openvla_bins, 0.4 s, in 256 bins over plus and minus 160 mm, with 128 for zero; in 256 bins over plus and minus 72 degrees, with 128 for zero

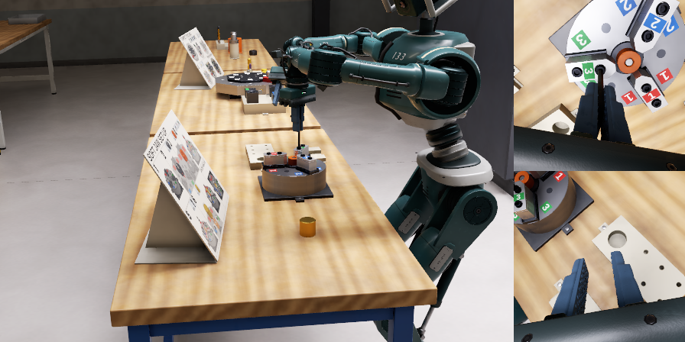R 78 -227 2198, -24 92 -30, -91 -10 41, 26. L 121 -131 1980, 2 95 31, -70 24 -67, 6. Base. Camera 692, -2 -95 -32

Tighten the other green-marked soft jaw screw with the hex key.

128 128 128 128 128 128 60 128 123 126 128 142 133 0 128 128 128
